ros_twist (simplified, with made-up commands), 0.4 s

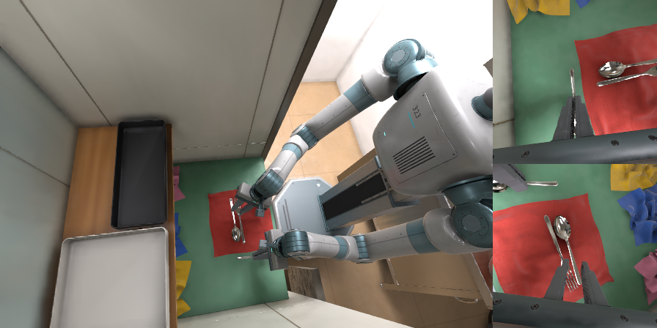R 587 45 866, 36 10 -93, 86 -42 29, 26. L 535 230 853, 35 5 -94, -1 -100 -6, 4. Base. Camera 696 257 1850, -16 -38 -91, -98 13 12

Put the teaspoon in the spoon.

right_twist: {linear: {x: 0.029, y: -0.035, z: 0.015}, angular: {x: 0.07, y: 0.09, z: -0.60}}
right_gripper: {position: 0.030}
left_twist: {linear: {x: 0.028, y: -0.054, z: 0.015}, angular: {x: 0.02, y: 0.00, z: -0.37}}
left_gripper: {position: 0.000}
cmd_vel: {linear: {x: 0.000, y: 0.000}, angular: {z: 0.000}}
